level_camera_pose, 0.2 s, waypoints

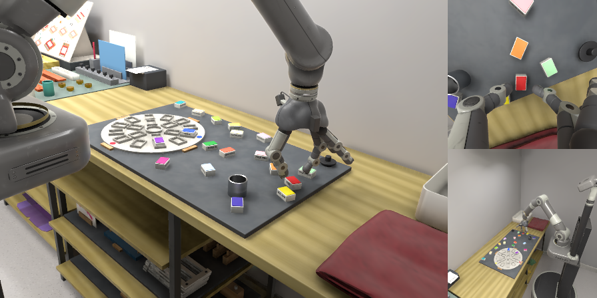R 188 427 857, 4 100 6, 93 -6 35, 40, tips 0 -32 176, 30 125 157, 0 30 178, -30 125 157. Base. Camera 492, 2 41 91, 100 -4 0
R547607464504600506593494535040t500500500i500500500m500500500r500500500 B500500500

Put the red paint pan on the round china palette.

R547613464504600506593494535025t500508500i500500501m500492500r500500501
